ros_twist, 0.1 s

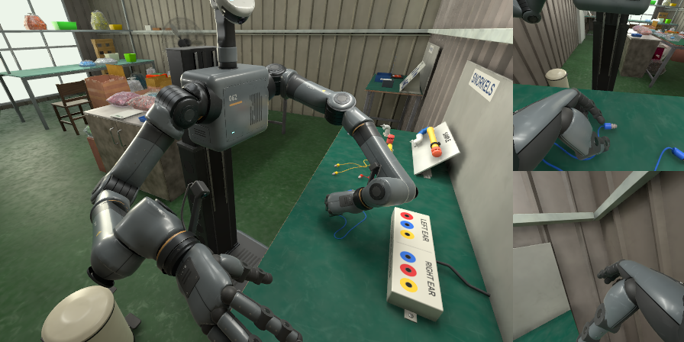R 557 -455 242, 69 50 -52, 70 -64 32, 96, tips 17 -13 122, 29 106 123, 6 107 125, -18 107 121. L 474 57 41, -17 59 -79, 86 49 17, 13, tips 17 -24 123, 25 -63 124, 6 -44 75, -13 -40 66. Base. Camera 651 -610 559, -53 67 -51, 79 62 0

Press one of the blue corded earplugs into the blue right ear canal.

right_twist: {linear: {x: 0.000, y: 0.000, z: 0.000}, angular: {x: 0.00, y: 0.00, z: 0.00}}
right_gripper: {position: 0.096}
right_thumb: {thumb_x: 0.000, thumb_y: 0.000, thumb_z: 0.000}
right_index: {index_x: 0.000, index_y: 0.000, index_z: 0.000}
right_middle: {middle_x: 0.000, middle_y: 0.000, middle_z: 0.000}
right_ring: {ring_x: 0.000, ring_y: 0.000, ring_z: 0.000}
left_twist: {linear: {x: -0.050, y: 0.017, z: -0.037}, angular: {x: 0.00, y: 0.00, z: -0.09}}
left_gripper: {position: 0.006}
left_thumb: {thumb_x: 0.000, thumb_y: 0.000, thumb_z: 0.000}
left_index: {index_x: 0.000, index_y: 0.000, index_z: 0.000}
left_middle: {middle_x: 0.000, middle_y: 0.000, middle_z: 0.000}
left_ring: {ring_x: 0.000, ring_y: -0.006, ring_z: -0.012}
cmd_vel: {linear: {x: 0.000, y: 0.000}, angular: {z: 0.00}}
